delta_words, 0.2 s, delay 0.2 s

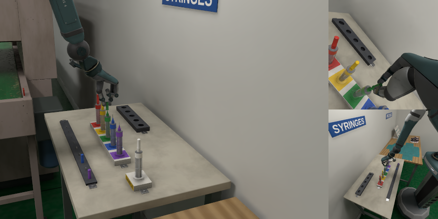R -203 427 1222, -1 100 -5, 83 3 56, 1, tips 15 33 125, 16 55 126, 7 44 70. Base. Camera 597, 1 34 94, 100 -3 0

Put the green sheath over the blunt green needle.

R down 15 tipaway 0 close 1t500504499i501496499m500500501 B500500500
